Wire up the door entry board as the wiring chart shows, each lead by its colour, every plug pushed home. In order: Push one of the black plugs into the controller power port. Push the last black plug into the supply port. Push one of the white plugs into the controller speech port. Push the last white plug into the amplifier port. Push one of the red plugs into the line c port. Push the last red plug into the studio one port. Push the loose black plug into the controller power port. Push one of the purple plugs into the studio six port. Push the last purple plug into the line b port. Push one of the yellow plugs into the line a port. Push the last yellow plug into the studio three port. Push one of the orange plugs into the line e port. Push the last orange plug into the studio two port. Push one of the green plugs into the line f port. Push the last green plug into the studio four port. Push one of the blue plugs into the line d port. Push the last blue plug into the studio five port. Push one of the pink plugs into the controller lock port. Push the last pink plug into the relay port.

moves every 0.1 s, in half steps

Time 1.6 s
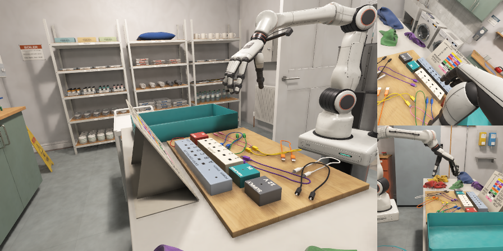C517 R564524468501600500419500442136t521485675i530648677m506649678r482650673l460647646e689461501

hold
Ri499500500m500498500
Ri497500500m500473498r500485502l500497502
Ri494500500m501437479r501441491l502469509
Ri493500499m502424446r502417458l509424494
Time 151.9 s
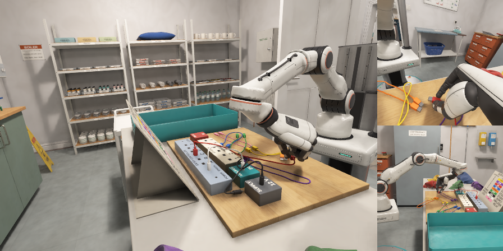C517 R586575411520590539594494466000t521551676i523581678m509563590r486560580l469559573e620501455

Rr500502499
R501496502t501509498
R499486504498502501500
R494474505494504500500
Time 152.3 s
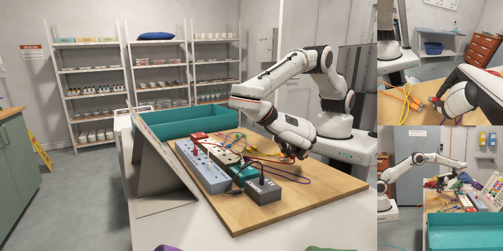C517 R586573411520590538594494466001t521551677i523581678m509564589r486561580l469559572e620500455

R488464507485508500500
R482460511479512502500t501510497
R475456513470516503500t501512497i502489497
R468458515462520507500t501510497i501491497
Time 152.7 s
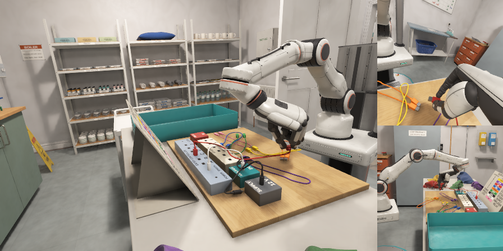C517 R581565412521596518590488458000t521551677i523582678m509564589r486561580l469559572e621493463

R462462516457522510500
R458464514456522514500t501511496i502489496
R459470512457524518500t501513496i502487496
R459472512456524522500t502515495i503486495
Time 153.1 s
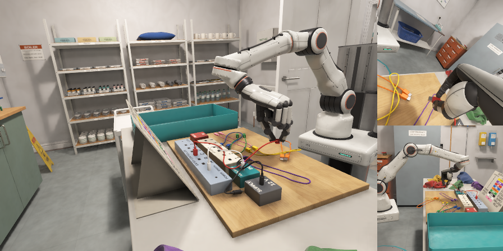C517 R571558413510598483583483447000t522551676i523581678m509564589r486561580l469559572e626483476

R459476512457524524500t502517495i503484495
R457482512459526525500t502519494i503482494
R459486511460526528500
R460490507462528530500t502518494i502482493
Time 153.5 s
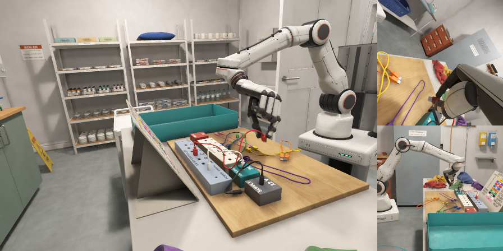C517 R561555413489590457576480439000t522552676i524581678m509564589r486561580l469559572e634474487

R463494505466528529500
R461498505468528530500
R461500505472530531500
R463502503476532532500
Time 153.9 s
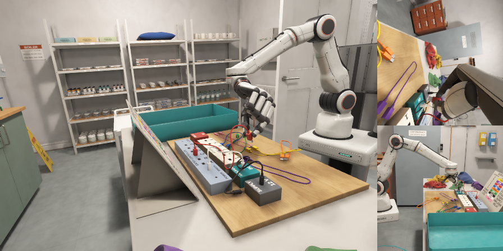C517 R549553414455569443564481426000t522552676i523581678m509564589r486561580l469559572e643469492

R465506504480534532500
R465510504482534530500
R470516503488532526500
R475522505494528521500
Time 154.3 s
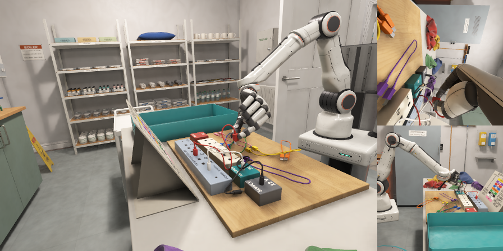C517 R539556415430551451548484414000t522552676i523581678m509564589r486561580l469559572e648466494

R483530507497522516500
R489536507498516512500
R495540503500510508500
R500534500
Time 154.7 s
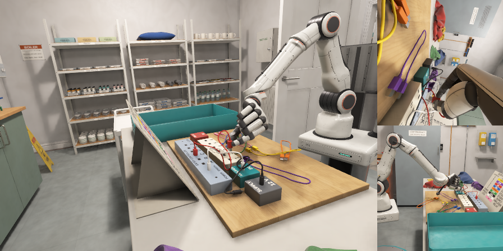C517 R536563417421545458540486409000t522552676i523581678m509564589r486561580l469559572e647467493

R502526501500502500500t502515495i503485495
R502516501500502500500t501510497i501491497
R502508501t501508498i501493498
hold
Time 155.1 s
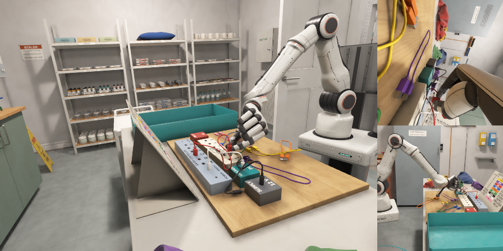C517 R536567417421545459539487409000t522551677i523582678m509564589r486561580l469559572e645468492

hold
Ri501492497
hold
hold
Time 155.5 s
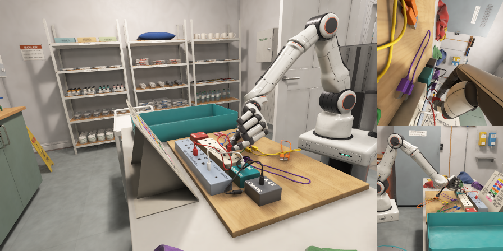C517 R536567417421545459539487409000t522551677i523581678m509564589r486561580l469559572e645468492

R502502501498500501500
R501508502497498503500
R503512503
R501510502498500501500
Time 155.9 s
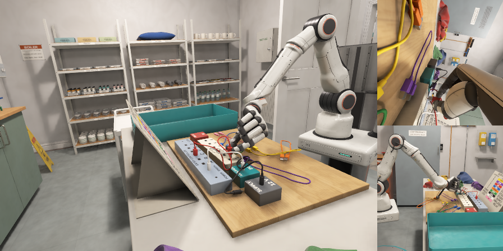C517 R536569417420543458540486410000t522551677i523581678m509564589r486561580l469559572e643469492

R502506501498500501500
R502506501
R502508501
R502508501
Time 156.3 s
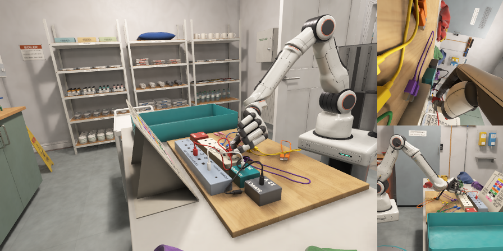C517 R536571417420543458540485410000t522551677i523581678m509564589r486561580l469559572e641470491

R502506501
R502506501
Rt501509497
Rt502511497i502489497
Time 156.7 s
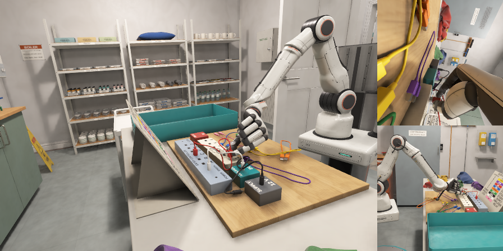C517 R536572417420543457540485410000t521551677i523582678m509564589r486561580l469559572e641470491

Rt502513496i502487496
Rt503515495i503485495
R500502500t504522493i504478492m500500501
R498506499501500496500t505534486i506467485r500499501l501500501
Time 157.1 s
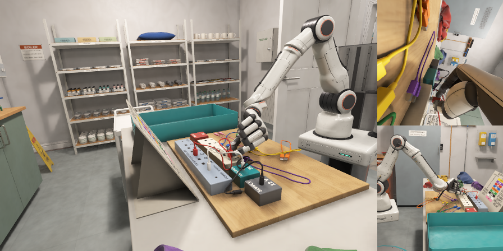C517 R536572417420543457540485410000t521552676i523581678m509564589r486561580l469559572e640470491

R496510499504500493500t505536485i506464483r499500500
R496518499
R498524499501500498500l500500499
R498528501t507535485i507463483
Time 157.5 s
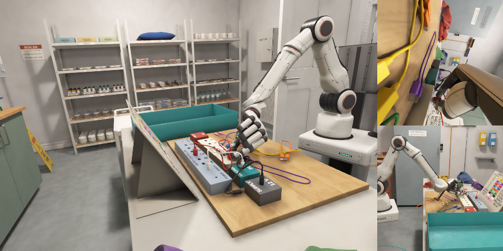C517 R536574417421545458540485410000t518554676i523582678m509564590r485561580l469559573e639471491

R498530501t507535485m500500499r500500499
hold
R498514499
R498500499
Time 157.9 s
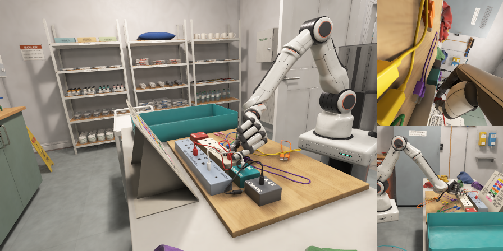C517 R536575417421545458540485410000t516555675i522582678m509564589r485561580l469559572e638471490

R498492499
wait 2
R499496502t508536484
hold
Rt504522492i504477491
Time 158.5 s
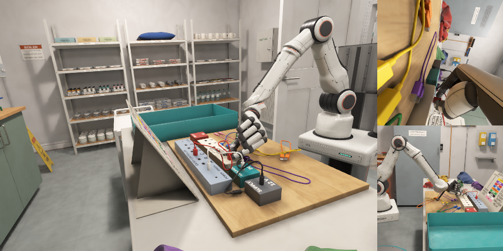C517 R536575417422546458540485410000t518554676i523581678m509564589r485561580l469559572e639471491

Rt501504499i501496499
Rt500499500i500501500
Rt500499500i500501500
Rt500498500i499501500
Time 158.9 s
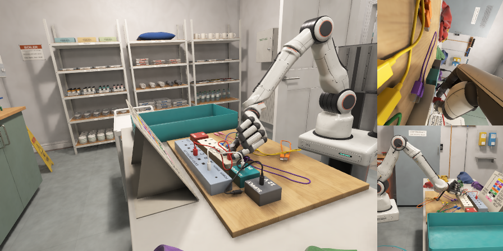C517 R536575417422546458540485409001t518552676i523584679m509564589r485561580l469559572e639471491

Rt500498500i499502500
Rt500497499i499503499
Rt500498500
Rt501498500i500501500m500499502r500499502l500499502
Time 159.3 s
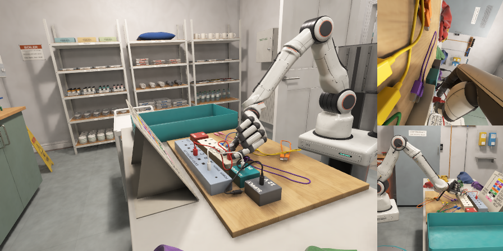C517 R536574417422546458540485409005t518549675i522586678m510564589r485561580l469559572e639471491

Rt502498501m500500503r500500505
R508496502t503499501i500499500m500498510r500498505l501497507
R518486510m499499507r500498509l501499504
R530476518m499499510l501498507
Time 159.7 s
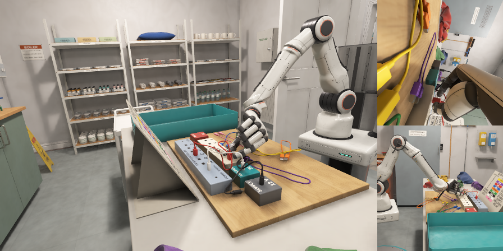C517 R537574417422546458540485409006t520547677i522587678m510562596r486559585l469556577e641470491

R541468523m499500507r500499507l501499506
R545470524m500500506r500500503l501499505
R536476519r500499502
R523484513m500501502
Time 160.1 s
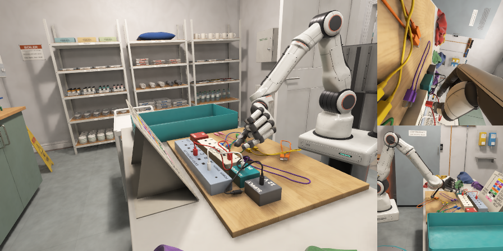C517 R546567423421545458540485409005t521547677i522586678m509561604r486558593l469555584e651465495

R511492505
Rt501500500m500500501
hold
hold
hold
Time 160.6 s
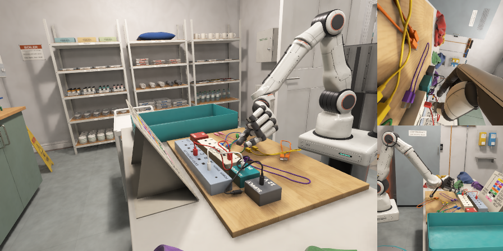C517 R547567423422546458540485409005t521547677i522586678m509562606r486557594l469555584e653465495

R504486501501502498500t500498500i500502500
R506474502501504496500t500497500i500503500
R505464497500508494500t500497500
R502464492499512489500
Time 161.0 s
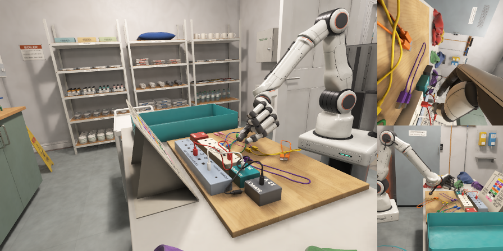C517 R548563423422547460538485409008t521545677i522588678m509562606r486557594l470555584e658463496

R495464484501520484500
R488468478500528479500
R485472473499532477500
R482474469497536474500
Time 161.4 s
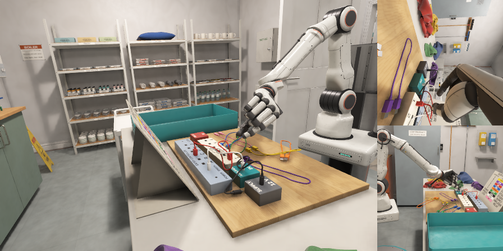C517 R546556419424560476515480403010t521544677i522589678m509562606r486557594l470555584e666462496

R482474469495540475500
R482476469494540477500
R484476470494540477500
R486478471494540479500
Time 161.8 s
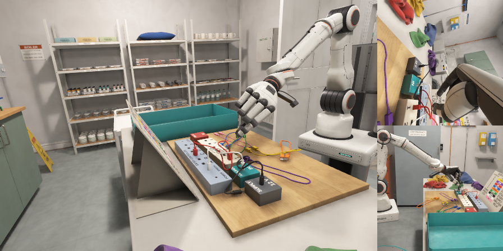C517 R542553414431572494485477404010t521544677i522589678m509562606r486557594l470555584e667462494

R485478473493542481500
R483478474493544481500
R483476474493544483500
R485476474490546484500
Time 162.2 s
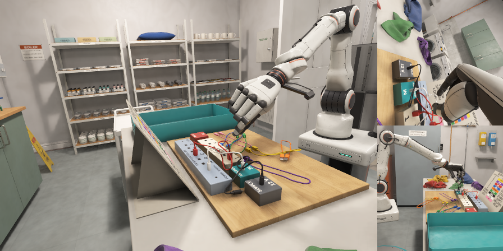C517 R539550408446583512447478418010t521544677i522589678m509562606r486557594l470555584e664463489

R485478474490548484500
R485482473491548487500
R487486473493548489500
R487488475493550489500
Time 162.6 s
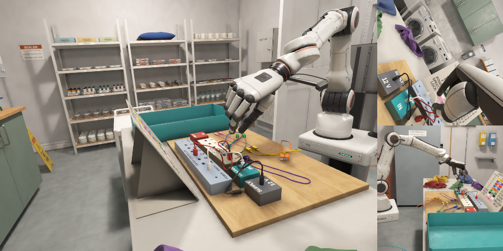C517 R537547403461590521422480441010t521544677i522589678m509562606r486557594l470555584e657466480

R489490476490550491500
R491492476490550493500
R490494478491550495500
R490496478491548495500
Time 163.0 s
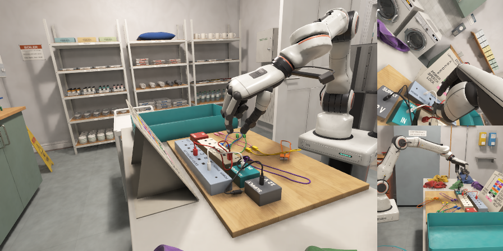C517 R536545397479594526403483481010t521544677i522589678m509562606r486557594l470555584e649472468

R492498479489548496500
R493498481489548496500
R495500484488546498500
R495502484487546500500
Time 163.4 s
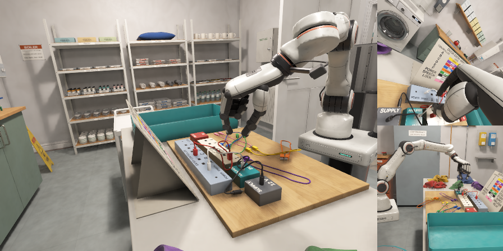C517 R535544393489597522402486514010t521544677i522589678m509562606r486557594l470555584e642482456

R495504484487546500500
R496506486487542500500
R498510487487540502500
R499512489485538502500
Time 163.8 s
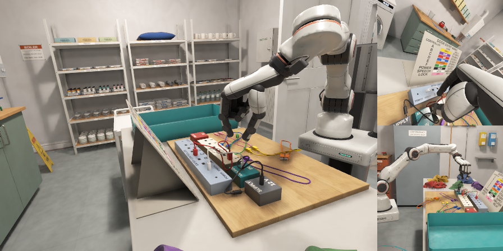C517 R535545388494599513415489551010t521544677i522589678m509562606r486557594l470555584e635494447

R499522491487530502500
R499532496491522501500
R501540498496514501500
R499540502498508501500
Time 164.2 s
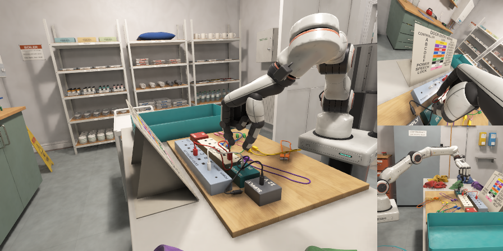C517 R534552385495600506426492566010t521544677i522589678m509562606r486557594l470555584e632501443

R499532502
R501520502498500499500
R501510502
hold
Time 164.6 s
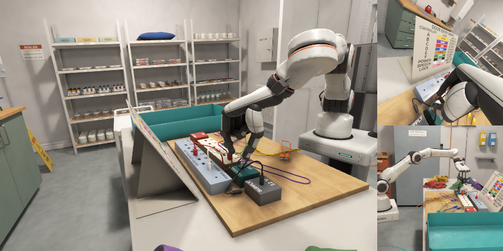C517 R534557385495600505426493567010t521544677i522589678m509562606r486557594l470555584e632500443

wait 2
R501498502
R503504505500502500500t500501500i499499500
R504514507t500508498i500494498m500500498r500500499l501500499
R505526512500502500500t500503500i500499500m499500500r500500501l501500500
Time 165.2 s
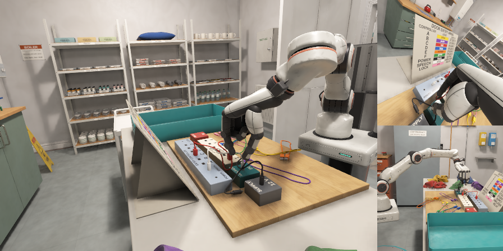C517 R535559386495600505427492568007t521546676i522587677m509562605r486557593l470555584e632500444

R505536516500504500500t500503499i500498499r500501500
R506540514500506500500t501510497i501490497m500500497r500501497l500501498
R505536512t500500501i500501501m501500500r500500501l500500501
R503530509t500500501i500501500r500500501l500500501
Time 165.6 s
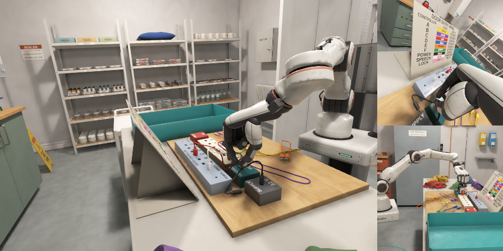C517 R536567388495600506429492570000t522554675i523580676m509562603r486557592l470556583e632498444

R502526507t501508498i501493498m500500498r500500498l500500498
R501520502t500497500i499501501m499500501r500500501l501500500
R499516502r500500501
R501508502t499492502
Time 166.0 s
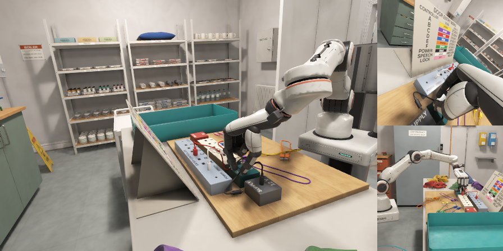C517 R536573389495600506429492570000t521551676i522583678m509562605r486557594l470555584e632499444

Rl500500501
Ri500501500
hold
Rt500505500i500495500
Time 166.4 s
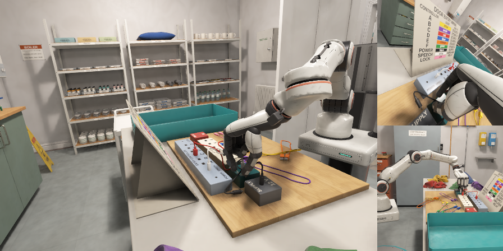C517 R536573389495600506429492570004t521548676i522585678m509562606r486557594l470555585e632499445

R499498502i500496500
Rt500505500i500495500
Rt500504500i501495500
R501498502t500504500
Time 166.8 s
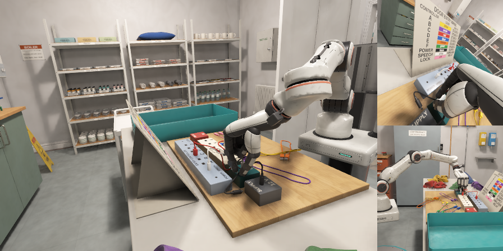C517 R536573389495600506429492570000t521554677i523579678m508562606r486557594l470555585e632499444

Rt500504500i501495500
Rt500504500i500495500
Rt500505500i501494499
R501492502t500506500i501494499
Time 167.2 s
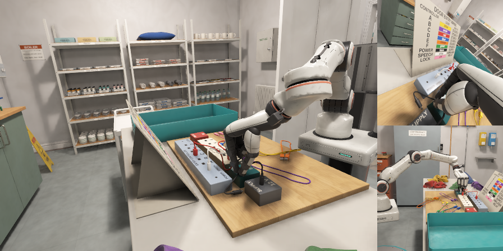C517 R536573389495600506429492570000t521556677i523575679m508562606r486557594l470555585e632499444

R500484500t500507499
R500472500498498501500t500508497i501492497m500500499l500500499
R501462498497494503500t501518494i502483494m501500496r500500496l500501497
R502452499495494503500t502528490i504475490m501499495l501501496
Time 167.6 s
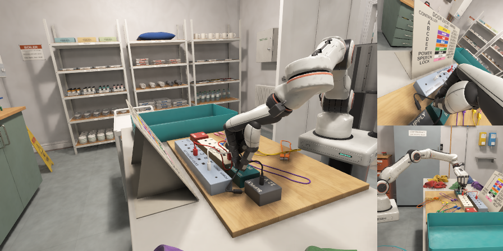C517 R536568388493600504428492569000t521556678i524571678m509562604r486557593l469556583e633496446

R502450499495494503500t503531488i505474489m500500495r500500496l501501496
R500446500495490503500m500500495r500500496l501501496
R502442499493486504500t504531488m500500496r500500496l501501497
R506434500490480505500m500500496r500501496l501501497
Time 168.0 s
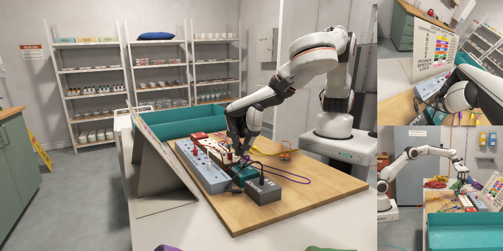C517 R536556387491600500423493563000t520557678i524571678m509562597r486557587l470557578e637490450

R508426500488474507500t502503499i500503501m500500496r500501496l500501497
R510420501486472506500m500501501r500501500l500499501
R511420499484470505500m500500506r500500505l500498505
R511420499484468505500t501503499m500500508r500499507l500498506
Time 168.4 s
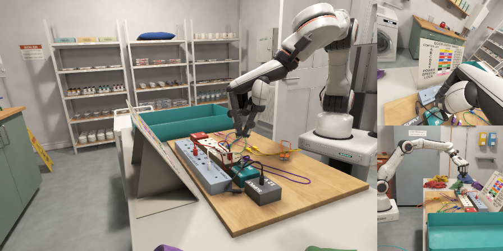C517 R537540386488599488411495546000t520557678i524575679m509562598r486558587l470556579e645478461

R510424501486470506500m500500506r500499506l500499505
R510436503488476507500m500500504
R508456502490482505500t501504499i500498499l501500502
R504472501493490504500
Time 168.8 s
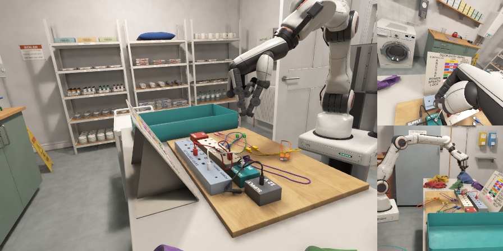C517 R539527385487596477404494529000t520557677i524575679m509562604r486557593l470555584e651471471

Ri500497499
Rt501506498i500495499m500500499r500500499l500500499
R501498502500500500500m500500497r499500498l500501498
Rt501504499i500496499
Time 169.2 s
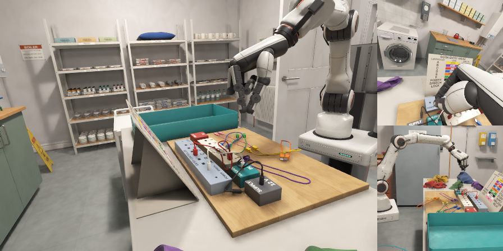C517 R539526385487596475404494528000t520558677i523575679m509562603r486557592l470556583e652470471

Ri500497499m500500499
Rm500500501r500500501l501500500
Rt501503499i500499500m500500502l501499501
Rt501503499i500501500m500500502r500500502
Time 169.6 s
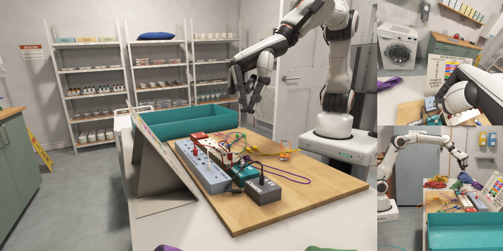C517 R539525385487596475404494528000t520556678i523573679m509562603r486557592l470556583e652470471

Rm500500502l500500501
Rt501504498i501497499m500500501
Rt501505498i501495498m500500498r500501498l500500499
Rt501506498m500500496r500501496l501500497
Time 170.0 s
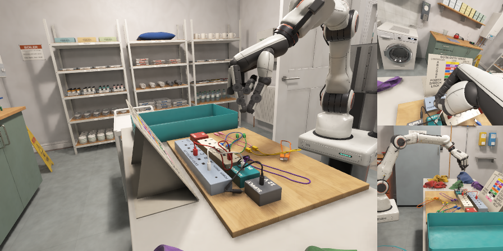C517 R539525385487596475404494528000t520557677i524574678m509562603r486557591l469556583e652470471

R499502502501502498500t501505499i500496499r500500497
R496512501505508497500t501499499i500502500m500500499r500499500l501500499
R492526500509516497500t501491500i499509500m500500503r500500503l500500502
R489538496512522493500t501487500i499513500m500500505r500500503
